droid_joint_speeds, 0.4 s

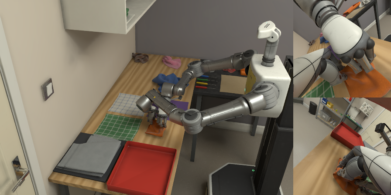R joints 62 30 -67 98 69 -53 -2, 613 74 47, 0 2 -100, 21 98 1, 0, tips 17 41 135, 25 57 136, 5 57 135, -11 53 132. L joints 66 32 -59 71 103 -70 -60, 693 49 46, 0 -1 -100, 21 98 -1, 0, tips 16 -36 134, 27 -48 134, 5 -51 135, -11 -51 132. Torso joints 681. Base. Camera 493 1594 1195, 13 -84 -53, -99 -15 0

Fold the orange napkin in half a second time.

[-0.05, 0.01, -0.06, -0.04, -0.03, 0.09, -0.04, 1.00, 0.000, 0.000, 0.000, 0.000, 0.000, 0.000, 0.000, 0.000, 0.000, 0.000, 0.000, 0.000, -0.04, -0.07, -0.02, -0.07, -0.04, 0.04, -0.05, 1.00, 0.000, 0.000, 0.000, 0.000, 0.000, 0.000, 0.000, 0.000, 0.000, 0.000, 0.000, 0.000, 0.003, 0.000, 0.000, 0.000]
